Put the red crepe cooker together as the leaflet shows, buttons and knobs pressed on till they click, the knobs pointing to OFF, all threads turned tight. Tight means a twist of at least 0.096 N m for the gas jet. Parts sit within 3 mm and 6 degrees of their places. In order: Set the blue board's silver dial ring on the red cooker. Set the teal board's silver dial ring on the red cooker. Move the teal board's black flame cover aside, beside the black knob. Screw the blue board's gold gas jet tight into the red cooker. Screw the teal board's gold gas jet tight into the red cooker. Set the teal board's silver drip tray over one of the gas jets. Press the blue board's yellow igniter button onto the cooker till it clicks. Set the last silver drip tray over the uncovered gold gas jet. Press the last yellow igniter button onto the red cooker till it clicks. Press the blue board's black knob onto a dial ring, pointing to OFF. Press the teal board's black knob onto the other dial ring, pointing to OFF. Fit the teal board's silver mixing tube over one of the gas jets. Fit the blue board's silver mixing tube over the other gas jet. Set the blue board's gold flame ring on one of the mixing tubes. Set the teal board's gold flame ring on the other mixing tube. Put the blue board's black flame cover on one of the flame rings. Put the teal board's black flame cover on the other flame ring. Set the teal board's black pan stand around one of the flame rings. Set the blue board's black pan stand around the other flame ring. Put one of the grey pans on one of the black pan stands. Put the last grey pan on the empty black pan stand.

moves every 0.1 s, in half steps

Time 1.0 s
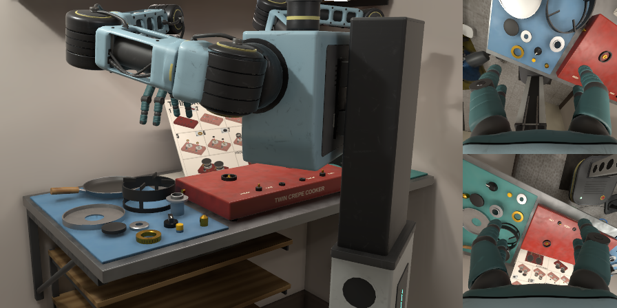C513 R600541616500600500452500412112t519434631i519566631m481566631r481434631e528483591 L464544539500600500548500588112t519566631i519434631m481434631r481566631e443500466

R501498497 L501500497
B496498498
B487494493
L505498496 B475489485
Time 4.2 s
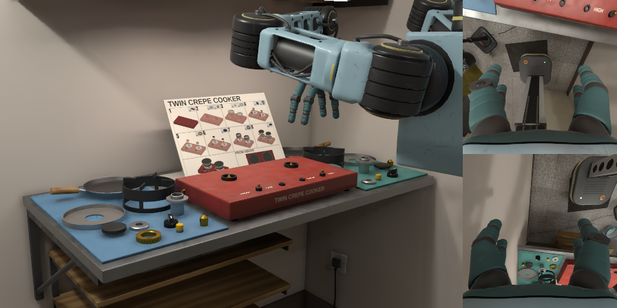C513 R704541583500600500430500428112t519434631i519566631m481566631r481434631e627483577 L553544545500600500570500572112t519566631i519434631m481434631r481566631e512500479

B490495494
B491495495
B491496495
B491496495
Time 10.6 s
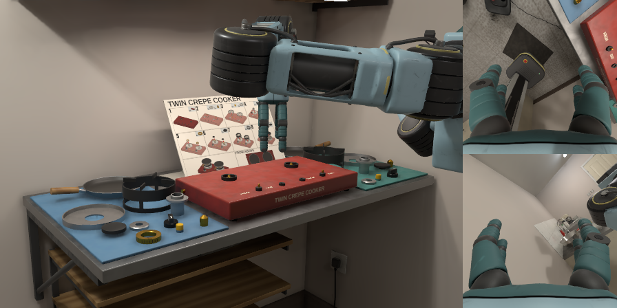C513 R660496573549453426466568435112t519434631i519566631m481566631r481434631e619555547 L522552505500600500500500600112t519566631i519434631m481434631r481566631e506507433

R376494508502522380500 L421512440498458501500e501504430
R378502509509522381500 L421512440498458501500
R383512510519524384500 L422510442499458503500
R387520510525524383500e629518555 L422510442501458502500
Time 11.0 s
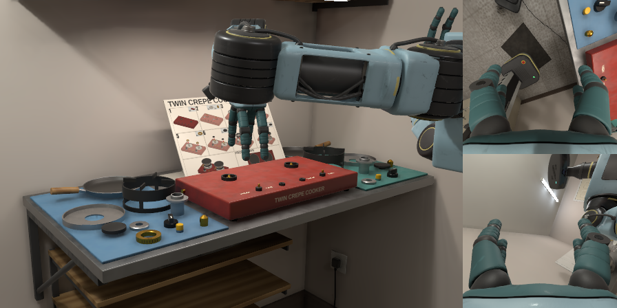C513 R639496574503441419509581442112t519434631i519566631m481566631r481434631e633563550 L508553496500600500476500597112t519566631i519434631m481434631r481566631e507508421

R394528511530526386500e662500567 L421510440500458500500
R403536512536528388500e684474573 L421512440498458501500
R416546516541530390500e687440574 L423510439498458501500
R426556520546532392500e678408569 L423510439499458503500
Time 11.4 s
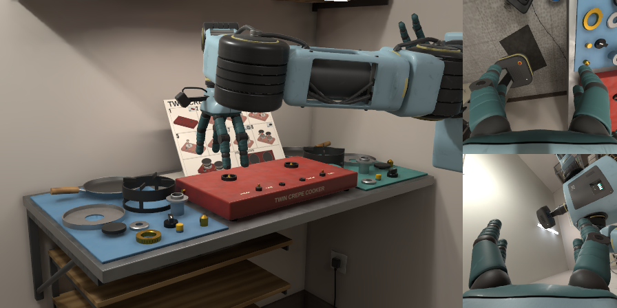C513 R622502575463471412551573454112t519434631i519566631m481566631r481434631e659561561 L495555486500600500453500588112t519566631i519434631m481434631r481566631e508510412

R441564525548534396500e663382560 L421510440501458502500
R454568530551534399500e638366547 L421512440501462502500
R472574537551538403500e607370534 L424512443500468500500
R489578546550540406500e579386519 L430510447498478501500
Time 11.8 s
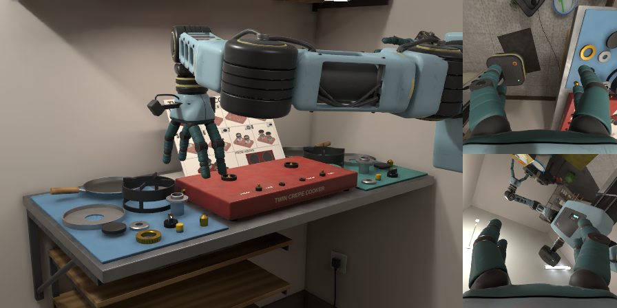C513 R613514580445522419578548460112t519434631i519566631m481566631r481434631e682542570 L482557476501600500436500577112t519566631i519434631m481434631r481566631e510511406

R503582553550542412500e556410509 L440508455498486501500
R514584559547542415500e543422504 L454506463
R523584562547542420500e528438504 L471504477
R531586563547540424500
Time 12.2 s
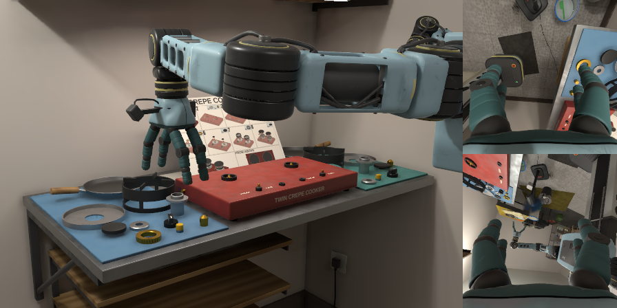C513 R615529590451566443585521451112t519434631i519566631m481566631r481434631e689528572 L475558471500600500433501574112t519566631i519434631m481434631r481566631e511512404

R536588565546540429500 L496500495
R539588568548538433500
R544590569549538434500
R545588568547534437500
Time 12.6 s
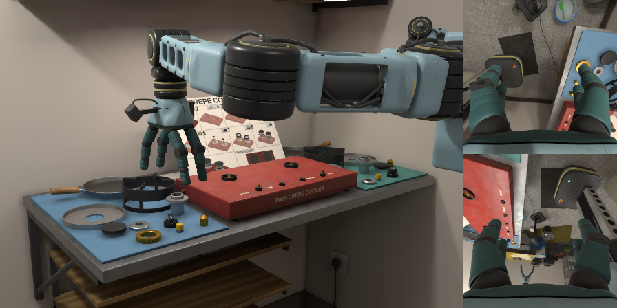C513 R622545602473592473577504436112t519434631i519566631m481566631r481434631e690525572 L474558471500600500433500574112t519566631i519434631m481434631r481566631e511512404

R545580561544530445500
R539568553539522453500
R532552541533516465500
R524538527524510475500
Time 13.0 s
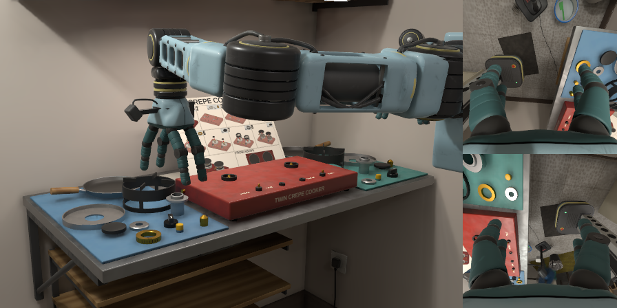C513 R628556611495600495569500427112t519434631i519566631m481566631r481434631e690525572 L474558471500600500433500574112t519566631i519434631m481434631r481566631e511512404

R515522515515506485500
hold
hold
hold
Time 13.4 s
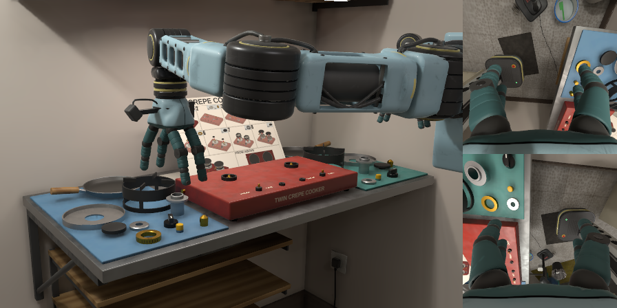C513 R629558613500600500567500426112t519434631i519566631m481566631r481434631e690525572 L475558471500600500433500574112t519566631i519434631m481434631r481566631e511512404

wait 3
R503500497 L503498497
hold
hold
R501498497
hold
hold
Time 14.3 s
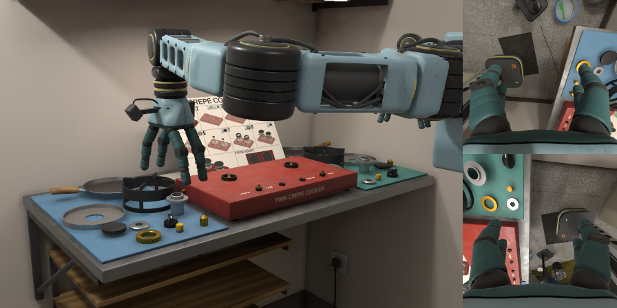C513 R629558613500600500568500426112t519434631i519566631m481566631r481434631e690525572 L475558471500600500433500574112t519566631i519434631m481434631r481566631e511512404

hold
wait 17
B502500500
B508499499
B517498497
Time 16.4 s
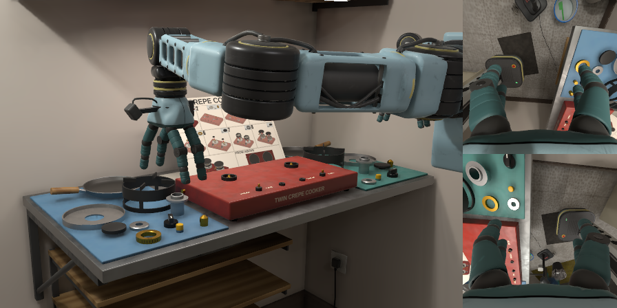C513 R629558614500600500567500426112t519434631i519566631m481566631r481434631e690525573 L474558472500600500433500574112t519566631i519434631m481434631r481566631e510512405

B526496495
B534495494
B541494493
B546494493
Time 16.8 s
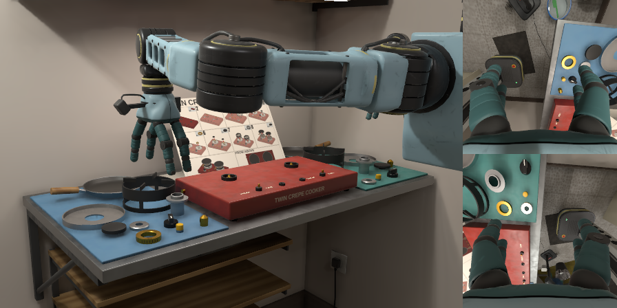C513 R623558627500600500566500425112t519434631i519566631m481566631r481434631e684525583 L465558488500600500434500575112t519566631i519434631m481434631r481566631e502512419

B551493492
B555492491
B557492490
B557492490
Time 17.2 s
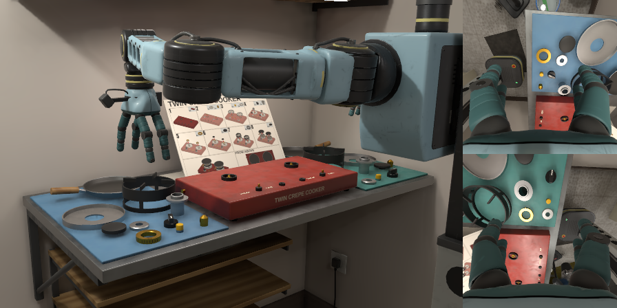C513 R613558648500600500564500423112t519434631i519566631m481566631r481434631e674525601 L452558513500600499436501577112t519566631i519434631m481434631r481566631e487512441

B556492491
B553492491
B550493492
B545494492
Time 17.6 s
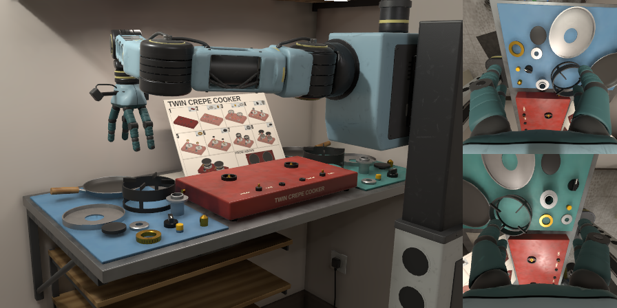C513 R606558667500600500562500421112t519434631i519566631m481566631r481434631e665525619 L441558537500600499438500579112t519566631i519434631m481434631r481566631e474512464

B539495493
B532496494
L502498495 B524497496
B515498498
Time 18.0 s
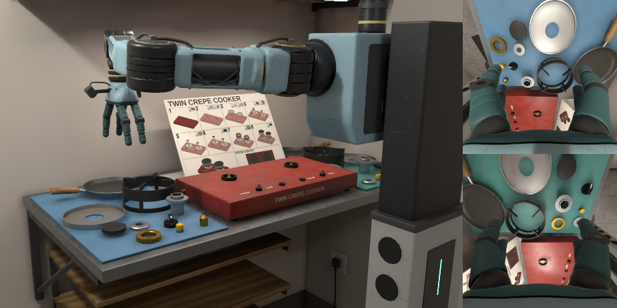C513 R601559678500600500561500420112t519434631i519566631m481566631r481434631e660525630 L434558550500600499440501580112t519566631i519434631m481434631r481566631e466512479

B506499499
hold
hold
hold
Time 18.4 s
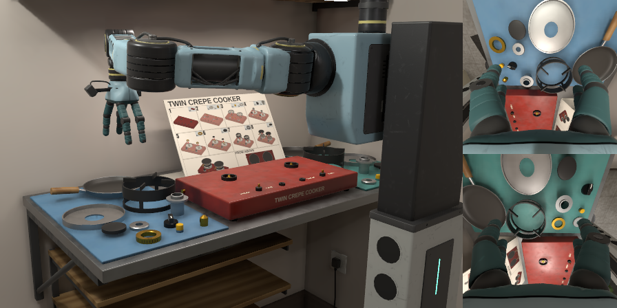C513 R602558678500600500561500420112t519434631i519566631m481566631r481434631e659525632 L435558550500600500440500580112t519566631i519434631m481434631r481566631e465512480

hold
hold
hold
hold
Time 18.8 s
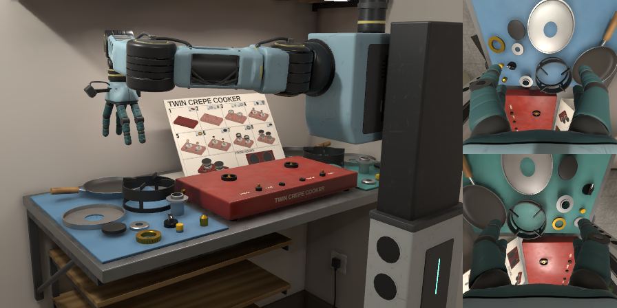C513 R601558678500600500561500420112t519434631i519566631m481566631r481434631e659525632 L434558551500600499440500580112t519566631i519434631m481434631r481566631e465512481

R505514481t500505500i500495500m500495500r500504500 L506494489t500495500i500505500m500505500r500495500
R509532464t500512500i500488500m500488500r500512500 L511496480500502500500t500488500i500512500m500512500r500488500
R515554442 L523512462500504500500t500488500i500512500m500512500r500488500
R519570425t500510499i500489499m500489499r500511499 L532538446500508500500t500489500i500511500m500511500r500489500
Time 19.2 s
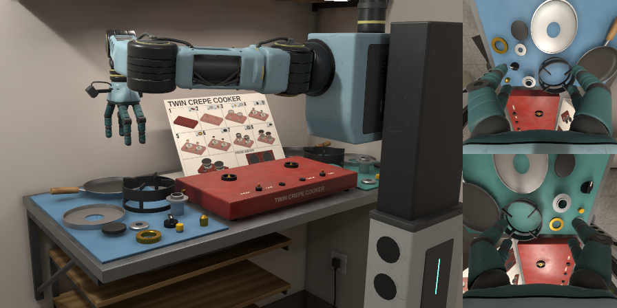C513 R603564673500600500561500420094t519445632i519555631m481555631r481445632e663524629 L437559548500600499441500580093t519554631i519445631m481445631r481555631e466512478

R522582413500498500500t500510499i500489499m500489499r500510499 L536566440500510500500t500489500i500511500m500511500r500489500
R524586406t500511498i500489498m500489498r500511498 L534586441500510500500t500489496i500511498m500511498r500489498
R523590404498498501500t500512490i500488490m500488490r500512491 L529600451502512499500t500489490i500511493m500511493r500489493
R523590404t500515485i500485485m500485485r500515486 L524606460502512499500t500486485i500512487m500512487r500487487
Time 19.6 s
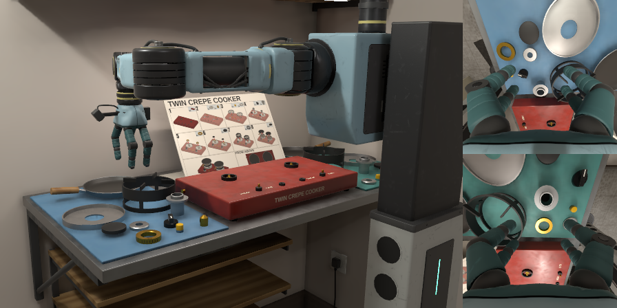C513 R607579658500600501561500421066t519459626i519542627m481542627r481458627e673517622 L442573539500600500446500584066t519540625i519458628m481458628r481542628e470514468

R524590406498498501500t500505491i500494491m500494491r500506491 L520610466500512500500t500495492i500506491m500506491r500494491
R524590406t500505493i500495493m500495493r500505493 L516612472500512500500t500495493i500505492m500505492r500495492
R524588406t500501499i500498499m500498499r500502499 L514612477500510500500t500497497i500506494m500506494r500495494
R523584410t500509498i500487497m500487497r500513497 L511606480502510499500t500494498i500508499m500508499r500492499
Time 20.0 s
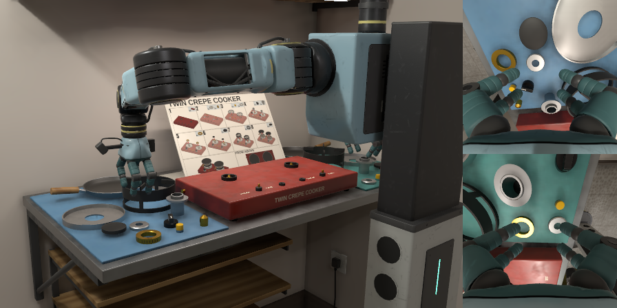C513 R610594643500600501562500421052t519466617i519534618m481534618r481465619e676510618 L445592535500600500451500587050t519533616i519466618m481466618r481534618e472516466

R520572422t500503499i500495499m500495499r500505499 L510590483t500499499i500503497m500503497r500497497
R515558437t500508497i500487496m500487496r500513496 L508570488t500494498i500508498m500508498r500492498
R511536459t500499499i500501499m500501499r500498499 L505544491500502500500t500501500i500498499m500498499r500502499
Rt500497499i500505498m500505498r500496498 Lt500502500i500499499m500499499r500501499
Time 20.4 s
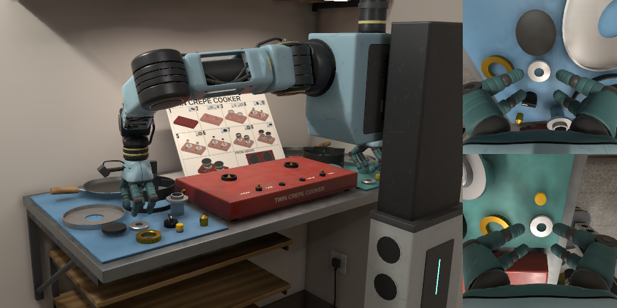C513 R613603633500600500562500421038t519472615i519526616m481526616r481473617e677509617 L446603533500600500454500589043t519529615i519470617m481470617r481530617e471518467

Li500497499m500497499r500503499
hold
Rt500499500i500502500m500502500
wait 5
R499516498500498500500 L501516497
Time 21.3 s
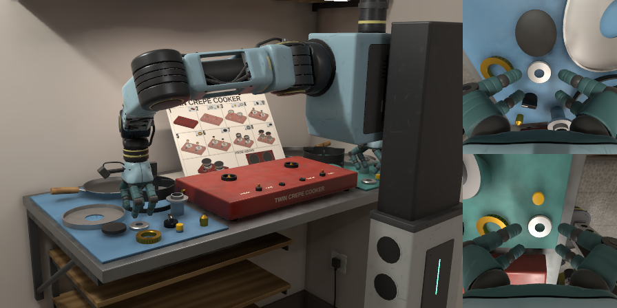C513 R613603633500600500562500421048t519468615i519532615m481532615r481468616e677509617 L446603533500600500454500589048t519532616i519468616m481468616r481532616e471518467

R499530498 L503532497
R499542498 L503542497
R499544498 L503544497501500502500
R501536497 L501536497
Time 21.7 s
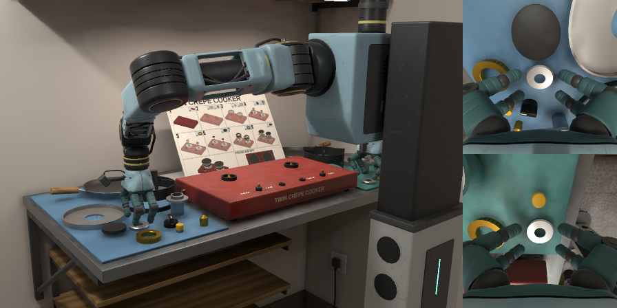C513 R613609633500600500563500422048t519468615i519532615m481532615r481468616e676514618 L446609533500600500454500589048t519532616i519468616m481468616r481532616e470519469

R501528497t500504496i500496496m500496496r500504496 L502530499t500495496i500504496m500504496r500495496
R501518497501500502500t500503499i500495499m500495499r500505499 L501520497t500497499i500505499m500505499r500495499
R501514497t500504496i500496496m500496496r500504496 L501514497t500496496i500504496m500504496r500496496
R502510499t500503497i500497497m500497497r500503497 L501510497t500497497i500503497m500503497r500497497
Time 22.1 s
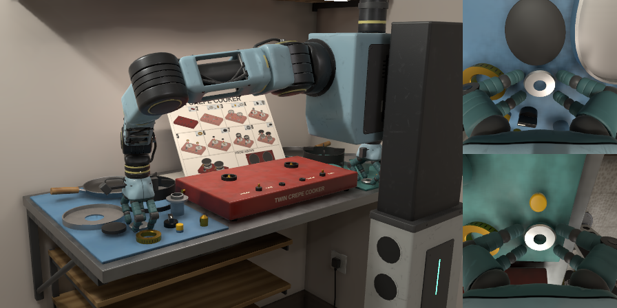C513 R613613633500600500563500422040t519472613i519528613m481528613r481472614e676516619 L446613533500600500454500589040t519529613i519472614m481472614r481528614e469520470

R502508499t500507496i500494496m500494496r500506496 L502508499t500493496i500506496m500506496r500494496
R499506498t500510498i500491497m500491497r500508497 L500506500t500491497i500508497m500508497r500492497
R499504498t500503499i500498498m500498498r500502498 L500504500t500497499i500502498m500502498r500498498
R499504498t500502499i500497499r500499499 L499504498t500498499i500499499m500499499r500497499
